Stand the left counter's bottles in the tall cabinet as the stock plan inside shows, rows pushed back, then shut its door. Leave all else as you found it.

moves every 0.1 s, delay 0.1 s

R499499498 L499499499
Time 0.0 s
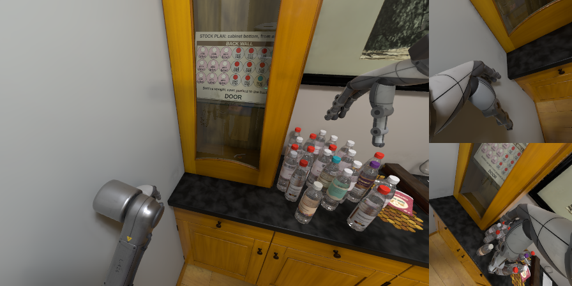C533 R577542332500600500490500600104t509490633i525612635m507613635r489613631e645539278 L446629339500600500510500400103t509510633i525388635m507387635r489387631e429645261 E494533

B502496500
B509486499
B517473498
B524462498
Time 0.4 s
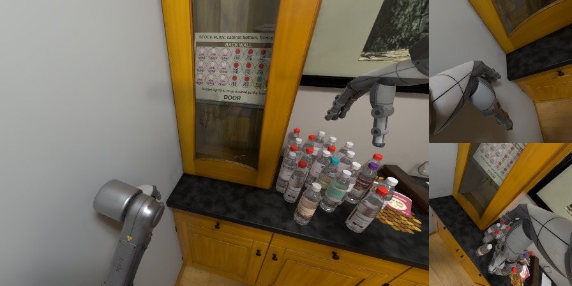C533 R577542332500600500490500600104t509490633i525612635m507613635r489613631e646540279 L447629339500600500510500400103t509510633i525388635m506387635r489387631e430645262 E494533

B528455498
B530453497
B528455497
B524462498
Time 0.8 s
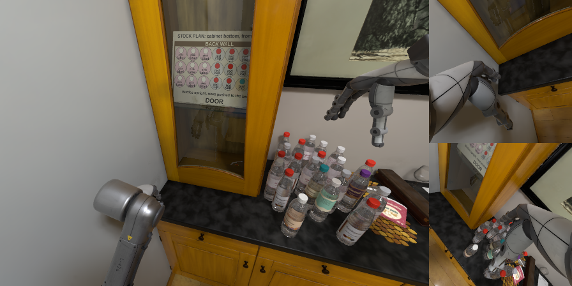C533 R577543332500600500490500600104t509490633i525612635m507613635r489613631e642539276 L446629339500600500510500400103t509510633i525388635m507387635r489387631e426645259 E494533

L496499496 B517473499
B509486499
B501493499
B496491499
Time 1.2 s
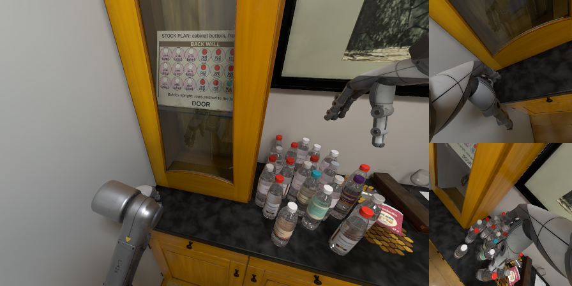C533 R576543331500600500490500600104t509490633i525612635m507613635r489613631e643539278 L445629338500600500510500400103t509510633i525388635m507387635r489387631e427645260 E494533

B493482499
B490473498
B487465498
B484457498
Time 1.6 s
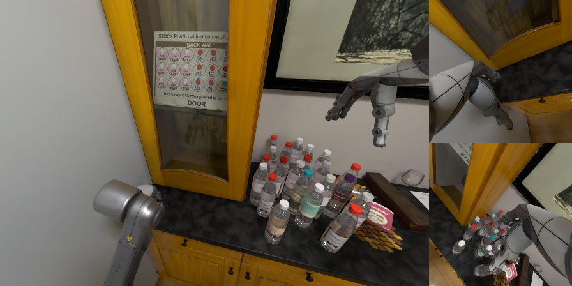C533 R577542332500600500490500600104t509490633i525612635m507613635r489613631e645539279 L447630339500600500510500400103t509510633i525388635m507387635r489387631e429645262 E494533

B482451497
B480446496
B478442496
B477439496
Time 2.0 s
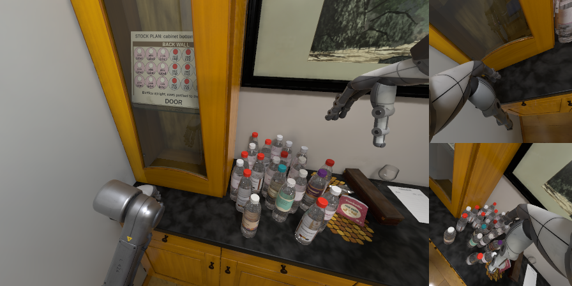C533 R577542332500600500490500600104t509490633i525612635m507613635r489613631e642539279 L447629338500600500510500400103t509510633i525388635m507387635r489387631e427645262 E494533

B477437496
B477436496
B477438496
B477440496
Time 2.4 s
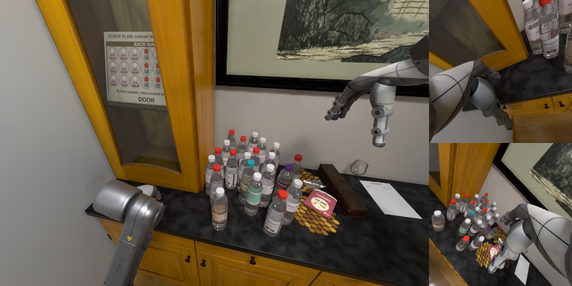C533 R577542332500600500490500600104t509490633i525612635m507613635r489613631e641539279 L446629339500600500510500400103t509510633i525388635m507387635r489387631e426645262 E494533

B479443496
B481448497
B483454497
R497499500 B485461497
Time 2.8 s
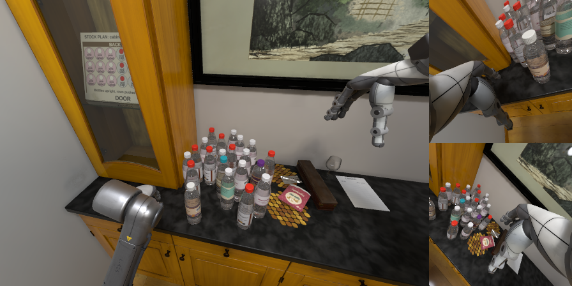C533 R576542332500600500490500600104t509490633i525612635m507613635r489613631e641539280 L446629339500600500510500400103t509510633i525388635m507387635r489387631e426645262 E494533

B488468498
B491476499
B495485499
hold
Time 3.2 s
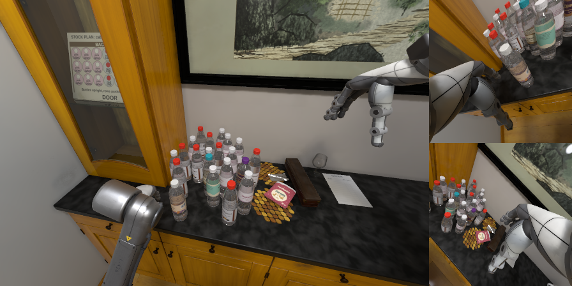C533 R576542332500600500490500600104t509490633i525612635m507613635r489613631e643539280 L446629339500600500510500400103t509510633i525388635m507387635r489387631e427645262 E494533

hold
hold
hold
hold
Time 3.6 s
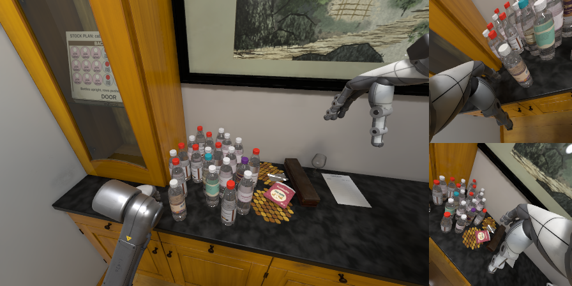C533 R576542332500600500490500600104t509490633i525612635m507613635r489613631e645539279 L446630339500600500510500400103t509510633i525388635m507387635r489387631e430645261 E494533

hold
hold
hold
hold
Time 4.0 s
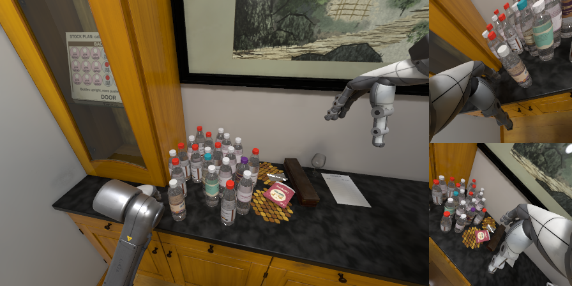C533 R577542332500600500490500600104t509490633i525612635m507613635r489613631e645539278 L446629339500600500510500400103t509510633i525388635m507387635r489387631e429645262 E494533

hold
hold
R500495498e500497501 L500495499e500496501
R499489499e500491501 L499489499e500490501
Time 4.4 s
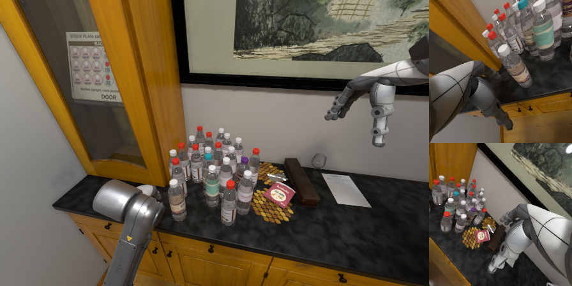C533 R577542332500600500490500600104t509490633i525612635m507613635r489613631e645539278 L447629339500600500510500400103t509510633i525388635m507387635r489387631e429645261 E494533

R498483499e500484501 L499483499e500483500
R498477498e499480502 L499478499e500479502
R499472498e498477503 L499473498e501477506
R499474498e499479503 L499475498e501478505
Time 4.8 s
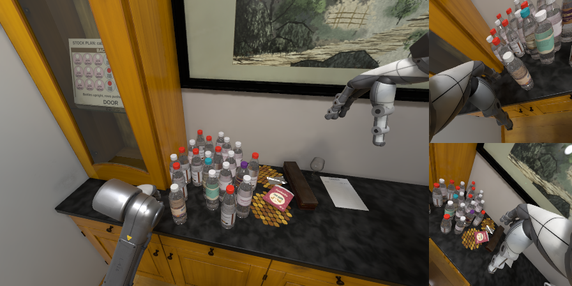C533 R577541332500600500490500600104t509490633i525612635m507613635r489613631e645540279 L447629339500600500510500400103t509510633i525388635m507387635r489387631e429646262 E494533

R499478498e499480502 L499478499e500479502
R499480499e500481501 L499479499e500479501
R499479499e500480501 L499479499e500479501
R499479498e500480501 L499479499e500479500
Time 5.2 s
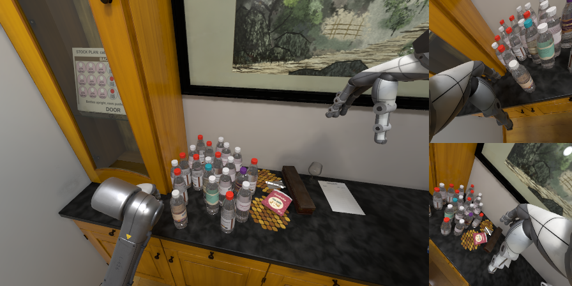C533 R577541332500600500490500600104t509490633i525612635m507613635r489613631e645539279 L446628339500600500510500400103t509510633i525388635m507387635r489387631e430646263 E494533

R498478498e500480501 L499478499e500478500
R498478498e500479501 L499478499e500478500
R499477498e500479501 L499478499e500478500
R499477498e500479501 L499478498e500478500
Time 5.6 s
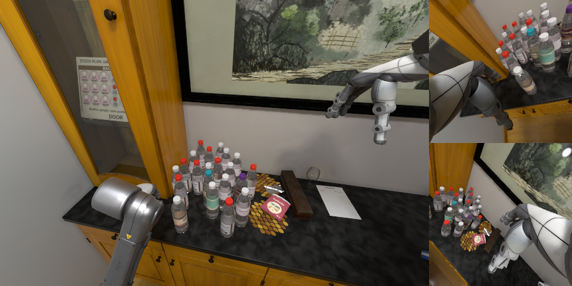C533 R577541332500600500490500600104t509490633i525612635m507613635r489613631e645540279 L447628339500600500510500400103t509510633i525388635m507387635r489387631e430646263 E494533

R499479499e500481501 L499480498e500479499
R499485499e501484499 L499486499e499482495
R499492498 L499493499e499489496
hold
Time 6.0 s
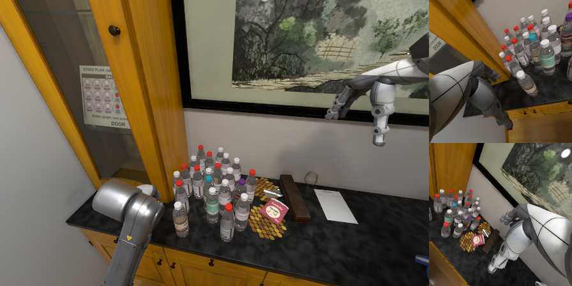C533 R577542332500600500490500600104t509490633i525612635m507613635r489613631e645540278 L446630339500600500510500400103t509510633i525388635m507387635r489387631e429646262 E494533

hold
hold
hold
hold
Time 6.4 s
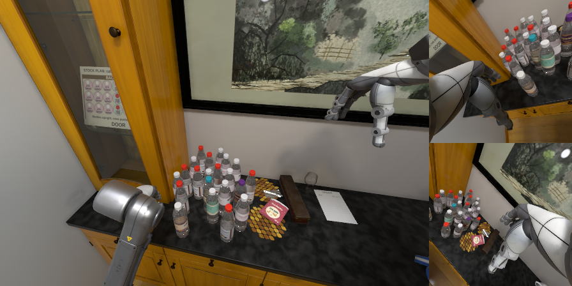C533 R577542332500600500490500600104t509490633i525612635m507613635r489613631e645539278 L446630339500600500510500400103t509510633i525388635m507387635r489387631e429645261 E494533

E491497
E475491
E461487
E464488
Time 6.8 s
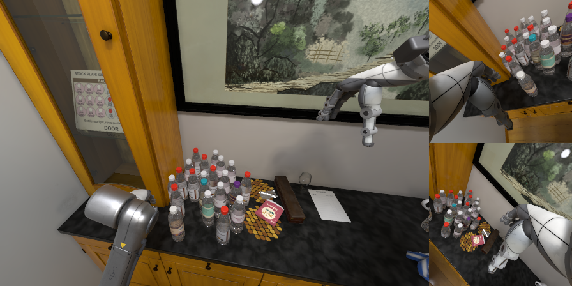C532 R571543336500600500485500599104t509490633i525612635m507613635r489613631e642540286 L440630335500600500515500401103t509510633i525388635m507387635r489387631e428646257 E491532

hold
hold
hold
hold
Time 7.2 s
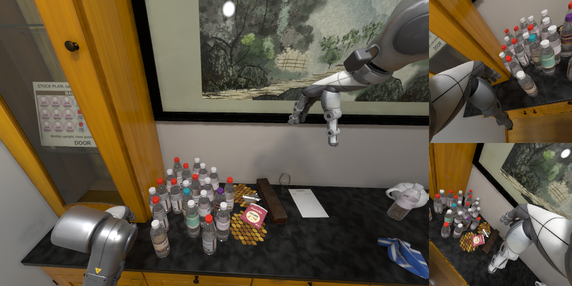C530 R559544342500600500475500597104t509490633i525612635m507613635r489613631e635540300 L430631328500600500525500403103t509510633i525388635m507387635r489387631e425646249 E485530

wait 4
Lr499511501
Lr499545493
Li501500500r500564468
Lr501555443
Lr502527449
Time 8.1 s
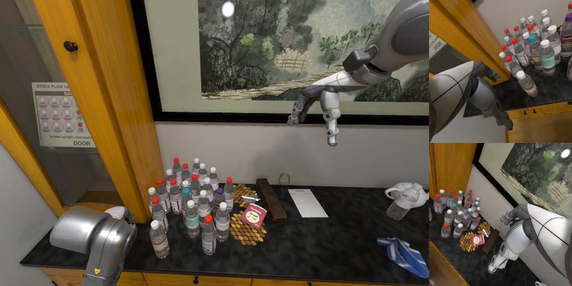C530 R559544342500600500475500597104t509490633i525612635m507613635r489613631e635541300 L429631328500600500525500403103t509510633i525388635m507387635r487430624e425646249 E485530

hold
Lr500500492
Lt500498501i500501500r500499497
L497499502501499498500t501494501i500504501m500504500e496499502
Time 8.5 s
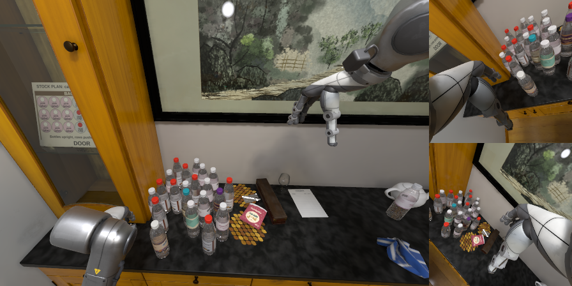C530 R559544342500600500475500597104t509490633i525612635m507613635r489613631e635541300 L429631328500600500525500403103t509510633i526388635m507387635r489457573e425646249 E485530

L494499508502497494500t501491501i500508501m500507500r500500499e488497503
L491497513503495490500t502490500i500510500m500510500e485495504
L488494517504493486500t501493500i500511500m500511500e485494505
L487489518506492485500i500509499m500511500e484493506
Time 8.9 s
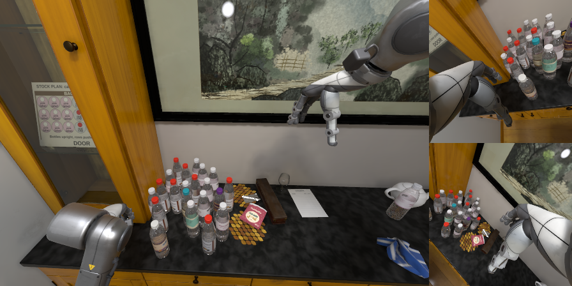C530 R559543342500600500475500597104t509490633i525612635m507613635r489613631e635540300 L428630332508600502529500404090t510502635i526396636m506394635r489457572e421645250 E485530

L488484517507491485500t500498499i500509500m500511500e480493505
R499499498 L489480515508491484500t501494500i500510500m500511500e479492505
L489478513508491484500t501491500i500511500m500511500e489494506
L489475512508491485500t502490500i500511500m500511500e500496509
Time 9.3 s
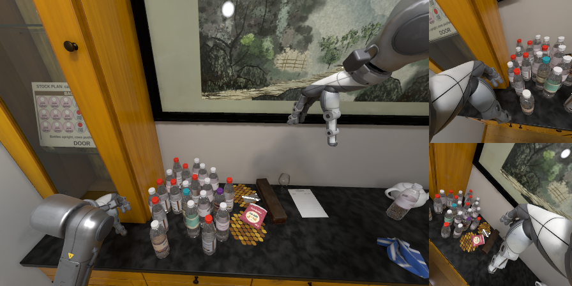C530 R559543342500600500475500597104t509490633i525612635m507613635r489613631e635540300 L424624340529595513541500409072t511496634i526408636m506408635r489457572e413642252 E485530

L489473511509490486500t502491500i500506500m500506500e496495507
L490472510509490486500t502490500i500505500m500505500e494495506
L490470509509491486500t502490500i500504500m500504500e501496509
L490468508510491486500t500496499i500505499m500504499r500500499e500496508
